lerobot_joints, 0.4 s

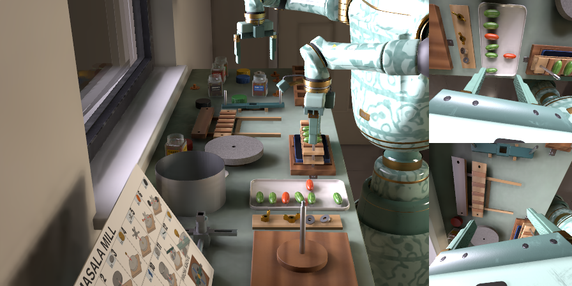R joints 97 68 -77 123 140 -125 10, 397 -300 250, 0 1 -100, -100 1 0, 110. L joints 109 52 -104 116 123 -97 60, 436 228 185, 0 -2 -100, -53 -85 1, 61. Torso joints 319. Base. Camera 1072 1487 774, -26 -88 -40, -95 29 -4
{"right_j1.pos": 96.8, "right_j2.pos": 67.7, "right_j3.pos": -76.6, "right_j4.pos": 122.9, "right_j5.pos": 140.3, "right_j6.pos": -124.6, "right_j7.pos": 10.0, "right_grip.pos": 100, "left_j1.pos": 108.6, "left_j2.pos": 52.4, "left_j3.pos": -104.2, "left_j4.pos": 116.4, "left_j5.pos": 123.3, "left_j6.pos": -97.5, "left_j7.pos": 60.5, "left_grip.pos": 56, "t1.pos": 318.8, "forward.pos": 0.0, "left.pos": 0.0, "turn_left.pos": 0.0}

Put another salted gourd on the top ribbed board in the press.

{"right_j1.pos": 96.8, "right_j2.pos": 67.7, "right_j3.pos": -76.6, "right_j4.pos": 122.9, "right_j5.pos": 140.3, "right_j6.pos": -124.7, "right_j7.pos": 10.0, "right_grip.pos": 100, "left_j1.pos": 97.1, "left_j2.pos": 54.1, "left_j3.pos": -105.7, "left_j4.pos": 110.0, "left_j5.pos": 109.8, "left_j6.pos": -88.1, "left_j7.pos": 57.1, "left_grip.pos": 56, "t1.pos": 318.7, "forward.pos": 0.0, "left.pos": 0.1, "turn_left.pos": 0.0}
